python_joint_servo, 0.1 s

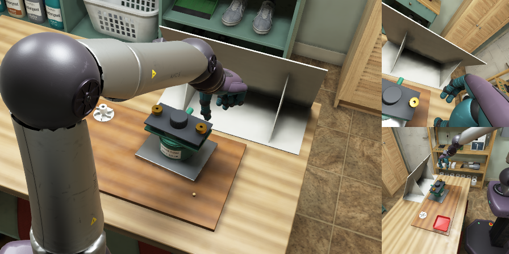R joints 5 6 -14 114 -12 24 20, 491 -148 1122, 0 0 -100, 87 -48 0, 36, tips 15 22 124, 24 73 125, 6 73 125, -10 40 65, -21 39 59. Torso joints 742. Base. Camera -229 -196 1836, 67 9 -73, 20 -98 6
arm.servo_j([0.095, 0.112, -0.237, 1.987, -0.213, 0.418, 0.349])
arm.gripper.move(0.036)
arm.move_thumb(0.015, 0.022, 0.124)
arm.move_index(0.024, 0.073, 0.125)
arm.move_middle(0.006, 0.073, 0.125)
arm.move_ring(-0.010, 0.040, 0.065)
arm.move_little(-0.021, 0.039, 0.059)
torso.move(0.742)
base.move(0.000, 0.000, 0.000)

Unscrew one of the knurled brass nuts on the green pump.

arm.servo_j([0.071, 0.125, -0.248, 2.001, -0.268, 0.395, 0.434])
arm.gripper.move(0.040)
arm.move_thumb(0.015, 0.019, 0.124)
arm.move_index(0.024, 0.075, 0.125)
arm.move_middle(0.006, 0.075, 0.125)
arm.move_ring(-0.010, 0.040, 0.066)
arm.move_little(-0.021, 0.039, 0.060)
